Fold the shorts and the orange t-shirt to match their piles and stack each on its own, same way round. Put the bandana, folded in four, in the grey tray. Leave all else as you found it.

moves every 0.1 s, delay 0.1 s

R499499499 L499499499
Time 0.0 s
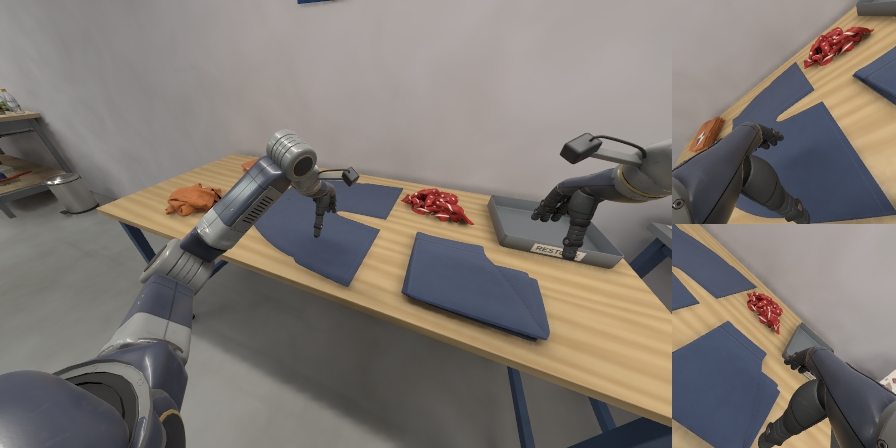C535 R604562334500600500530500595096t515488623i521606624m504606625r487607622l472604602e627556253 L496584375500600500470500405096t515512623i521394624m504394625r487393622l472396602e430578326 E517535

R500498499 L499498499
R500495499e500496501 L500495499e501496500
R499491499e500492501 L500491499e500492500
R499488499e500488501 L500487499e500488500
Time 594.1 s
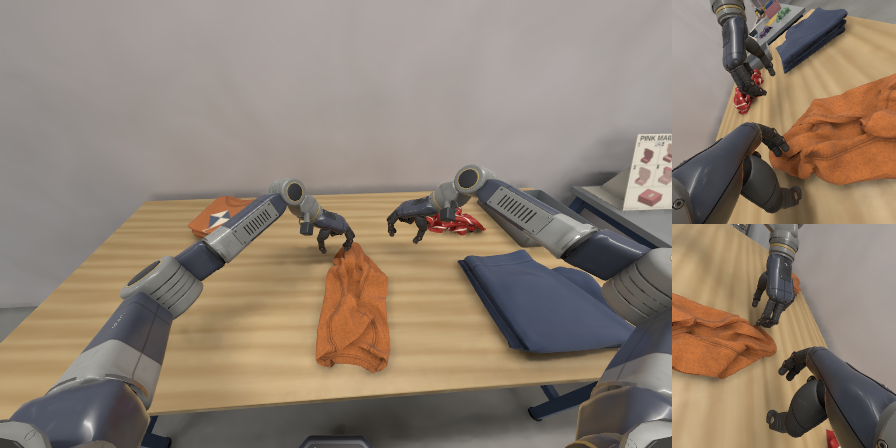C540 R554613373499600500415499553053t515513624i524581625m506581626r490540566l479539559e612564292 L503623370500600500403500474052t515487624i524420625m506420625r490460566l478461559e427587309 E500540

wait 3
R499499499
R498500500 L498499498
hold
hold
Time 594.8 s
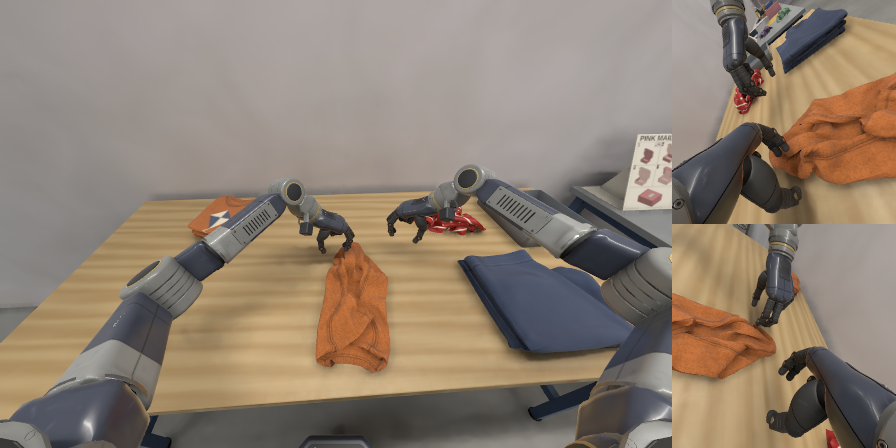C540 R554614373500600500415499553053t515513624i524581625m506581626r490540566l479539559e612564292 L502623370500600500403500474052t515487624i524420625m506420625r490460566l478461559e426587309 E500540

hold
L500503499t500497500i500503500m500502500
L501508499t500491499i500504500m500504500r500500499
L501513498t500498500i500502500m500502500
L501517498t500489498i500506499m500505499r500500498l501500499
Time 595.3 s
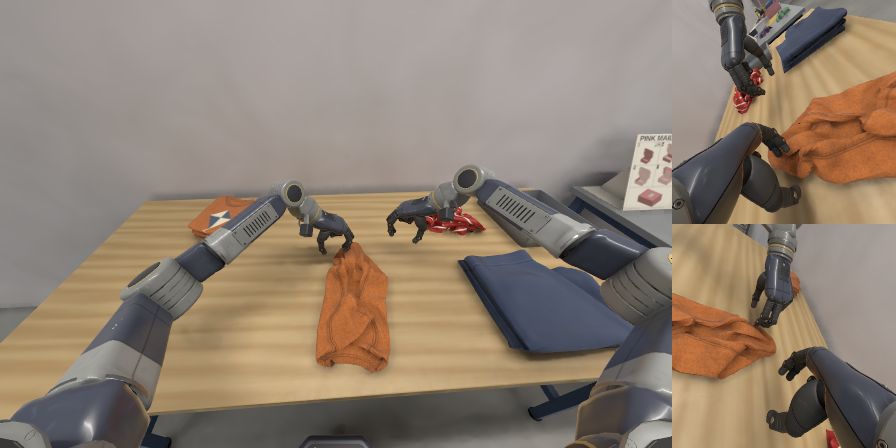C540 R554614373500600500415499553053t515513624i524581625m506581626r490540566l479539559e612564293 L503625370500600500403500474047t515484624i524422625m506422625r490460566l478461559e427588309 E500540

L500518498t500503500i500499500m500499500r500500501l501500500
L501518498i500498500r500500501
L501514499t500506501l500500501
L500510498
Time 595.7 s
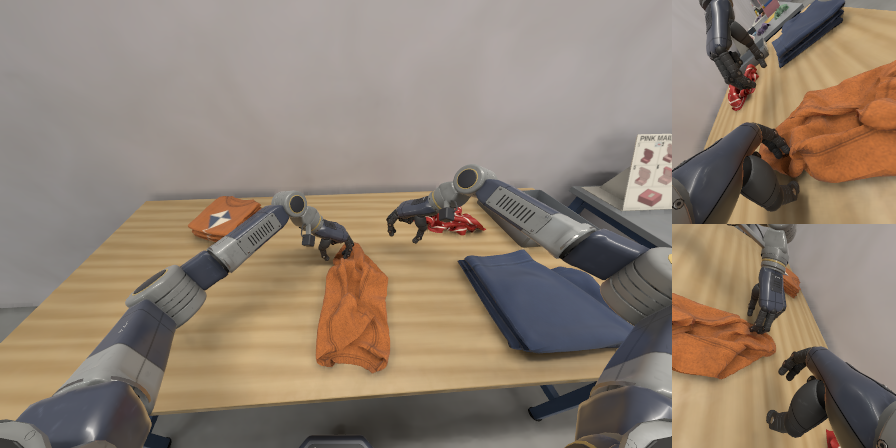C540 R554614373500600500415499553053t515513624i524581625m506581626r490540566l479539559e612564293 L503633369500600500403500474044t515482624i524423625m506423625r490460566l479461559e428592307 E500540

L499505498
hold
hold
hold
Lt500494500i500505500m500504500
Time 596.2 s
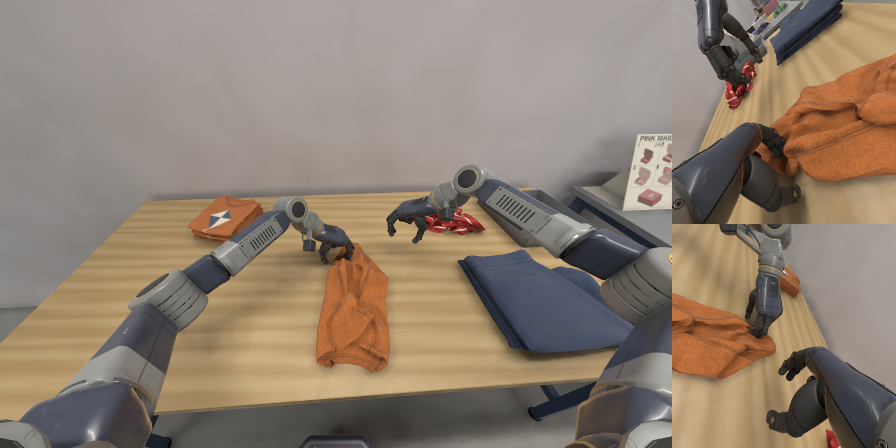C540 R554614373500600500415499553053t515513624i524581625m506581626r490540566l479539559e612564293 L503636369500600500403500474047t515484624i524422625m506422625r490460566l479461560e428594307 E500540

L500500499
Lt500495500m500504500
Lt500496500i500504500m500504500
Lt500496500i500504500m500504500
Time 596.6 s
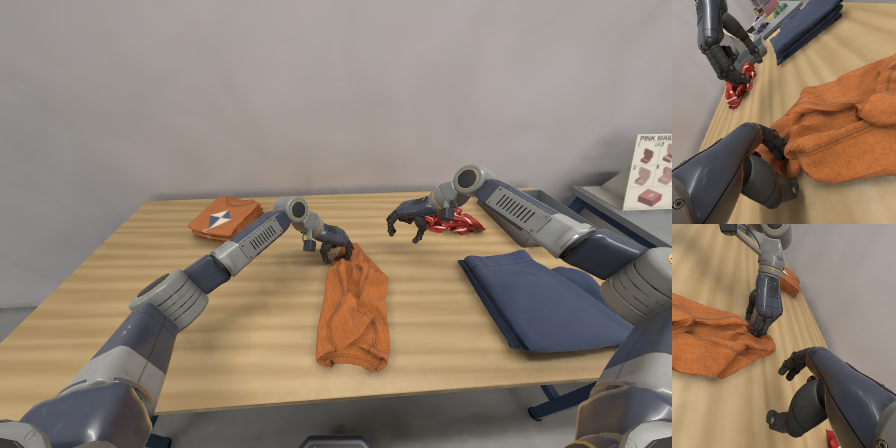C540 R554614373500600500415499553053t515513624i524581625m506581626r490540566l479539559e612564293 L504636369500600500403500474037t515478624i524427625m506427625r490460566l479461560e428594307 E500540

Lt500496500i500504500m500504500
Lt500496500i500504500m500504500
Lt500496500i500504500m500504500
Lt500496500i500504500m500504500
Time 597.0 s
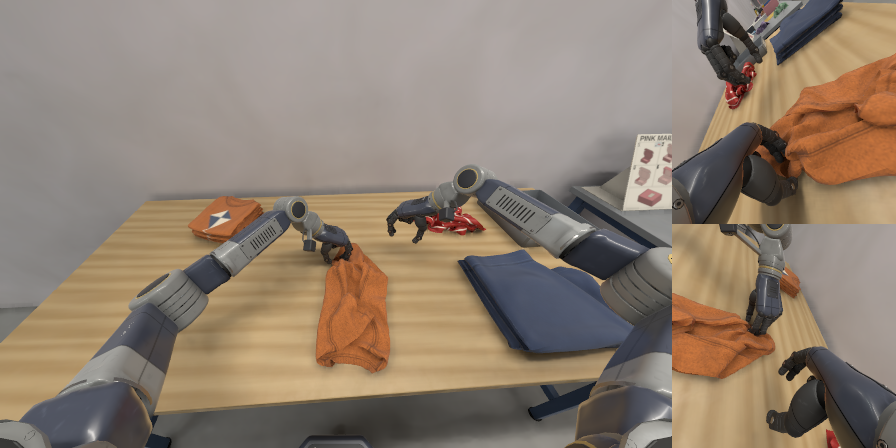C540 R554614373500600500415499553053t515513624i524581625m506581626r490540566l479539559e612564293 L503636369500600500403500474027t515474624i524431625m506432625r490460566l479461560e428594307 E500540

Lt500496500i500504500m500504500
Lt500496500i500504500m500504500
Lt500496500i500505500m500504500
Lt500496500i500505500m500504500
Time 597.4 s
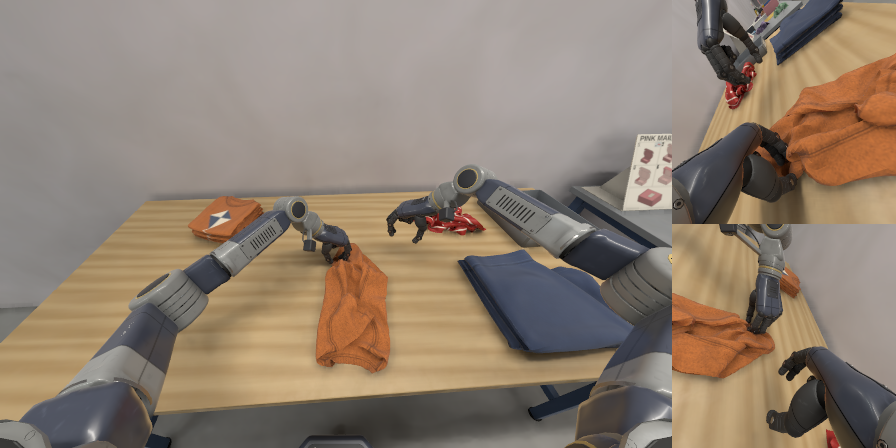C540 R554614373500600500415499553053t515513624i524581625m506581626r490540566l479539559e612564293 L503636369500600500403500474017t516469624i524436625m506437625r490460566l479461560e428594307 E500540

Lt499496500i500505500m500504500
Lt499496500i500505500m500504500
Lt500495500i500505500m500504500
Lt500495500i500506500m500504500
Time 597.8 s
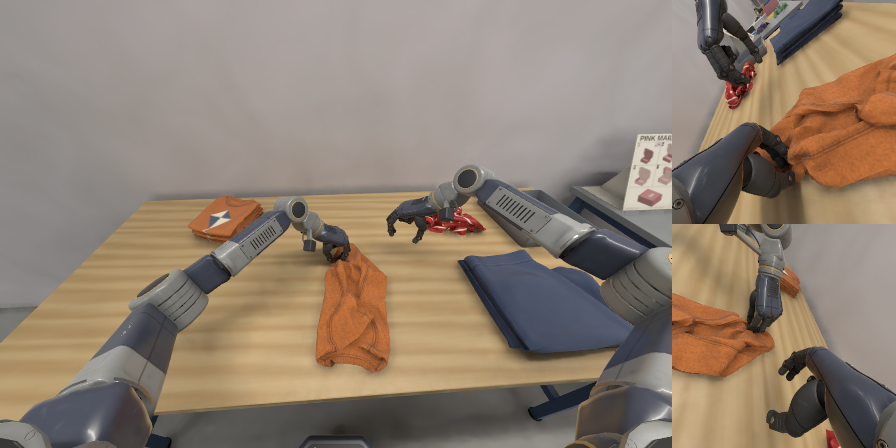C540 R554614373500600500415499553053t515513624i524581625m506581626r490540566l479539559e612564293 L503636369500600500403500474007t515464625i524442626m506442625r490460566l479461560e428594307 E500540

Lt500495500i500506500m500504500
Lt500495500i500506499m500505500
Lt500494500i500507499m500505500
Lm500505500
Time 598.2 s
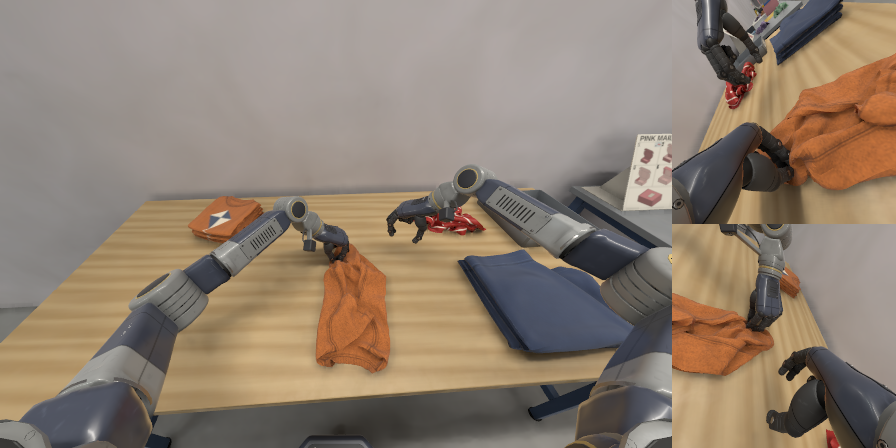C540 R554614373500600500415499553053t515513624i524581625m506581626r490540566l479539559e612564293 L503636369500600500403500474000t515458625i524448626m506447625r490460566l479461560e428594307 E500540

Lt500495499i499504499m500505500
Lt501493498i498503499m500503499
Lt503475490i495512495m498511494r500500498l500500498
Lt505461481i493519491m497518489r500500497
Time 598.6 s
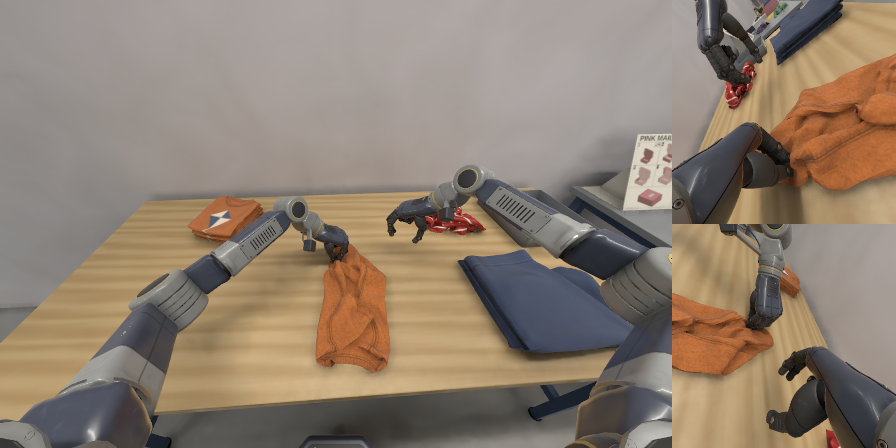C540 R554614373500600500415499553053t515513624i524581625m506581626r490540566l479539559e612564293 L503636369500600500403500474000t515456625i524451625m506450626r490460566l479461560e428594307 E500540

Lt506457475i493522488m499520486r500500497l501500497
Lm500519487r500500497
Li492520489r500500497l501499497
Lt506463477r500500497
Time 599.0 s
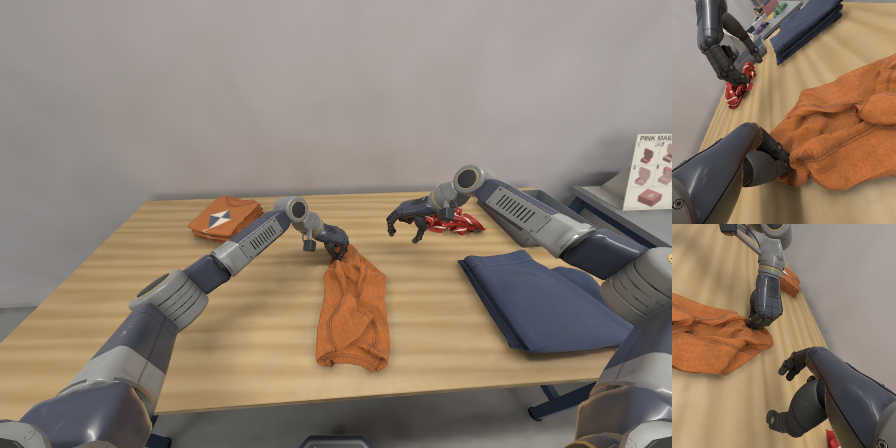C540 R554614373500600500415499553053t515513624i524581625m506581626r490540566l479539559e612564293 L503636369500600500403500474000t515450623i524453625m505453625r490460562l479461556e428594307 E500540

Lr500500497l500500498
L499500499i492519490r500500497l500500498
Ll500500498
Lr499499498l500499498
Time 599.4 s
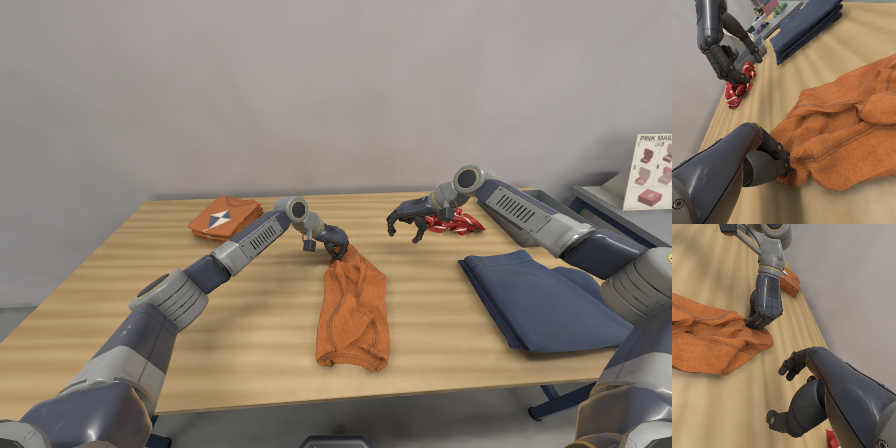C540 R554614373500600500415499553053t515513624i524581625m506581626r490540566l479539559e612564293 L503636369500600500403500474000t515450623i525452625m506453625r491460559l479460553e428594307 E500540

hold
Ll500499499
Lr500499499l500499499
L500500499
Lr500498499
hold
L499500499
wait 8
L499495499
L499490500
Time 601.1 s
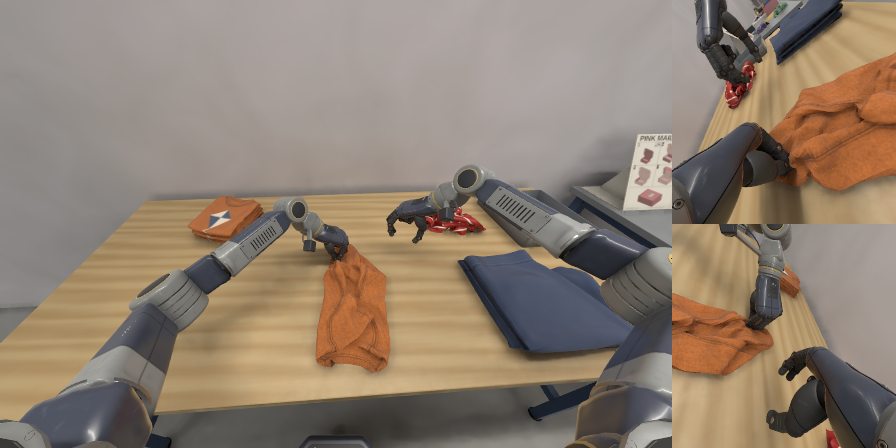C540 R554614373500600500415499553053t515513624i524581625m506581626r490540566l479539559e612564293 L503636369500600500403500474000t515450623i525452625m506453625r490457556l478458551e428594307 E500540

L497484501
L496481503e499487505
L494482505500499500500
L493484506
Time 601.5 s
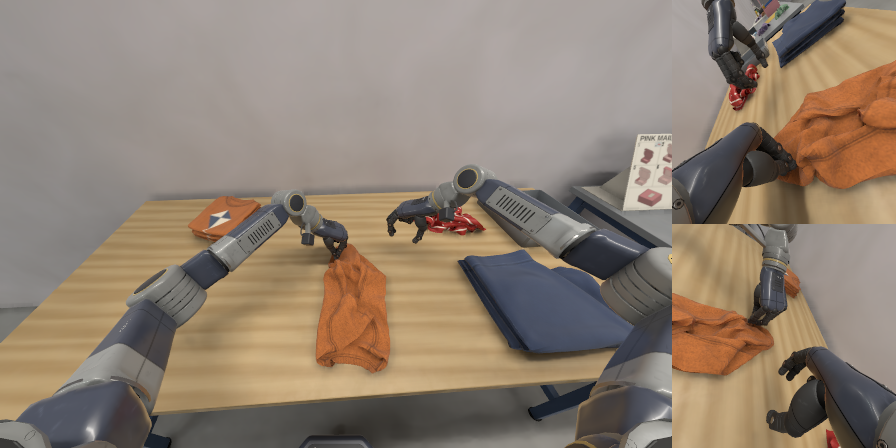C540 R554614373500600500415499553053t515513624i524581625m506581626r490540566l479539559e612564293 L503631370500600500403500474000t515450623i525452625m506453625r490457556l478458551e427591308 E500540

L492486507500498500500
L490487508500498500500t500507501i499497501m501497501r500500502l500501502
L487488510500498500500r500501505l501502504
L486489512500498500500r500502506l501502506
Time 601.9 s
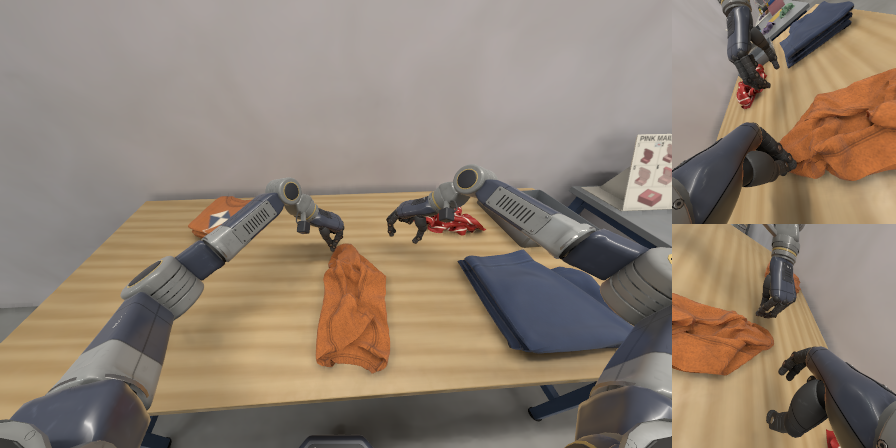C540 R554614373500600500415499553053t515513624i524581625m506581626r490540566l479539559e612564292 L499625374500600500404500471000t515451624i525451625m506452625r490457557l478459551e427587309 E500540

L488492510500498500500t500500499i499503499m500501499r500501505
L491495507t501496497i499504498m499502498r500499498l500499498
L495497503t501497498m499501499r500500497l501499498
Lt501498498i499502499r500500497l501499498
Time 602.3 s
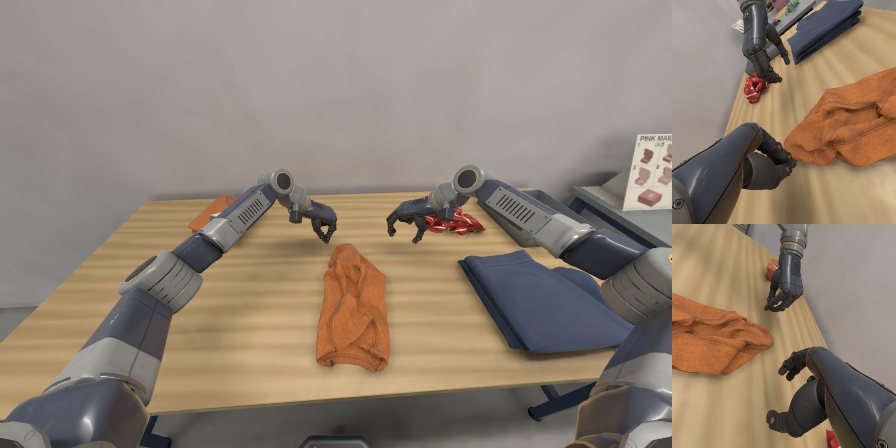C540 R554614373500600500415499553053t515513624i524581625m506581626r490540566l479539559e612564292 L494621379500600500405500469000t515453623i524450626m506451625r490459562l479460556e427584310 E500540

Lt501502500i500499500m500499501r500499497l500499498
Lt500502500r500499498
Lt500502500i501499500m499498501r500500499l500500499
L501501495t500508501i502494502m499493502r500501502l501500502
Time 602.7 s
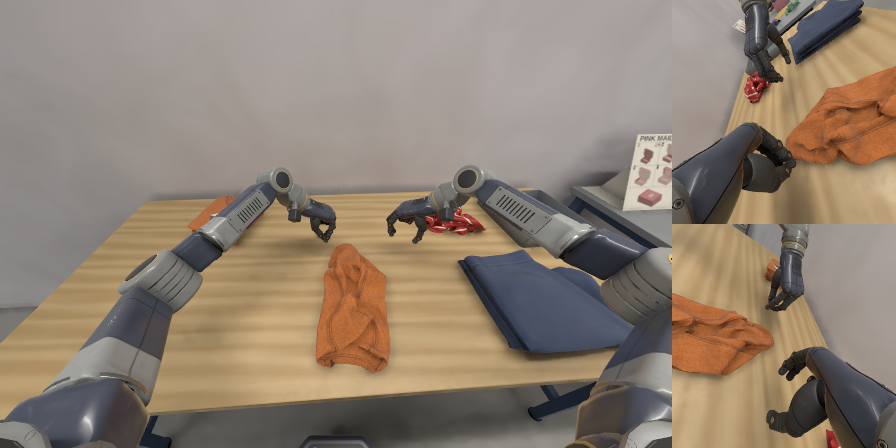C540 R554614373500600500415499553053t515513624i524581625m506581626r490540566l479539559e612564292 L494621379500600500405500469000t515453622i525450625m505451625r490458558l479459553e427584310 E500540

L503502490500501500500t500519502i501485503m499483503l500500503
L504504485500502500500t500525501i501482501m500478502r500501506l500501503
L506506482500502500500t500518500l501502504
L506509484500502500500t500509500i499491499m501492499r500501505l501502503
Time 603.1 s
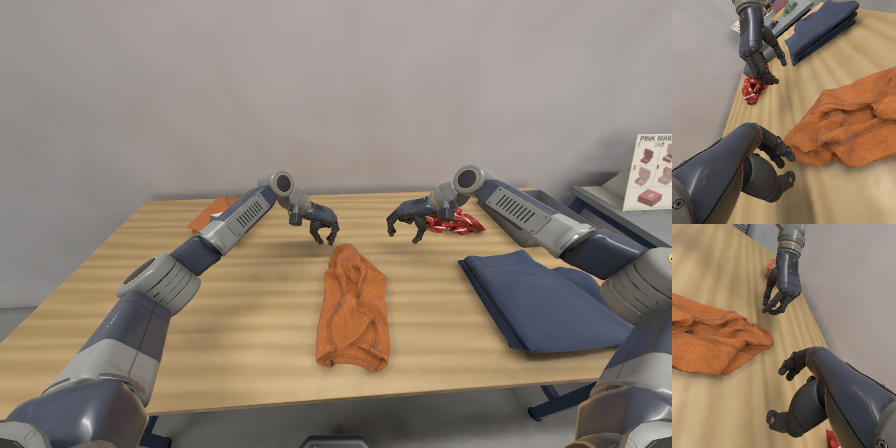C540 R554614373500600500415499553053t515513624i524581625m506581626r490540566l479539559e612564292 L495622375500600500404500471019t515470623i526436628m504435627r490459561l479459555e426586309 E500540

L504510487500503500500i498496499m501498499r500500502l500501503
R500499499 L503512490m501500499r500500502e498505497
L503514493
L502516495t500499501
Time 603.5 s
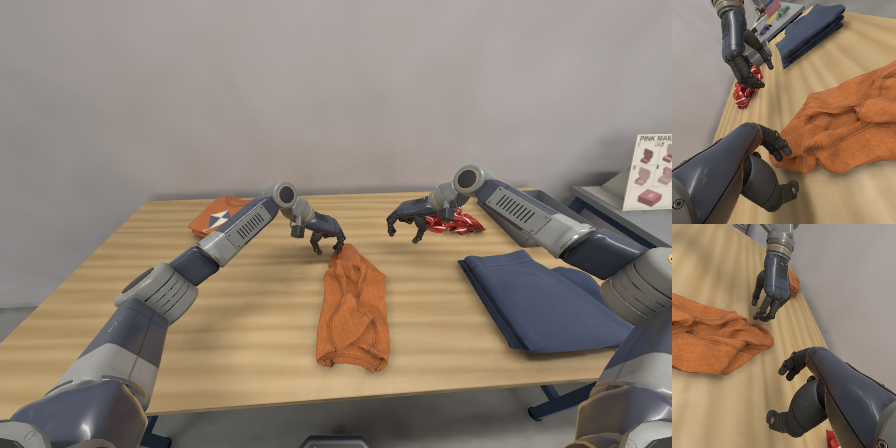C540 R554614373500600500415499553053t515513624i524581625m506581626r490540566l479539559e612564293 L497627370500600500404500474036t515479623i525428626m505428626r490460566l479461559e424589307 E500540

L501518496i499501500m501500500
L501515497m501501500
L500511498t500499500i499501499m501501499
L500506499501500500500
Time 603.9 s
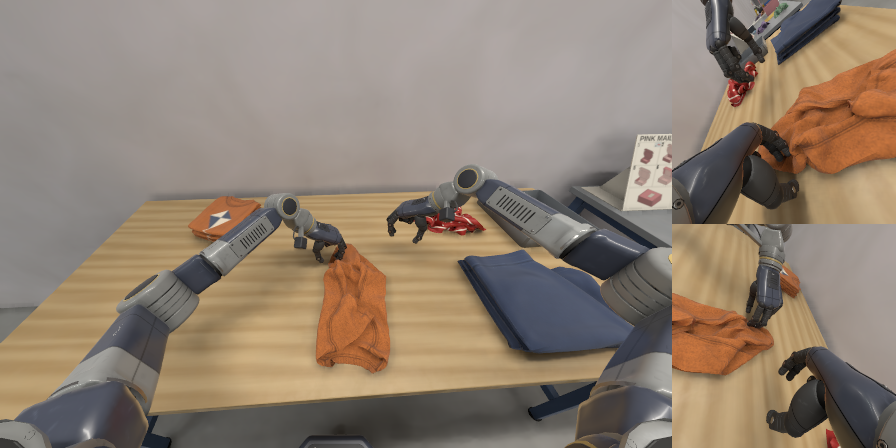C540 R554614373500600500415499553053t515513624i524581625m506581626r490540566l479539559e612564292 L498634369500600499404500474035t515478624i524429626m506428626r490460566l479461560e424593305 E500540

hold
hold
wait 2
L499501499
L499502499
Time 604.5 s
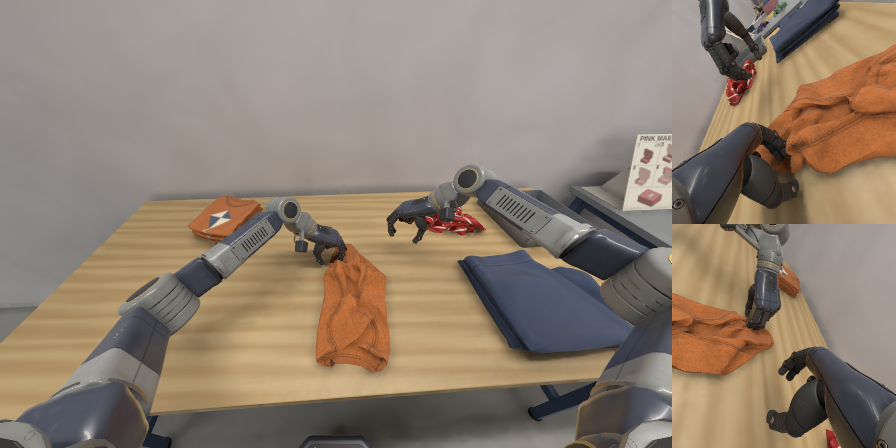C540 R554614373500600500415499553053t515513624i524581625m506581626r490540566l479539559e612564292 L499636369500600500404500474033t515478624i523429625m507429625r490460566l479461560e424594305 E500540

L499503499
L499503499
hold
L500501498
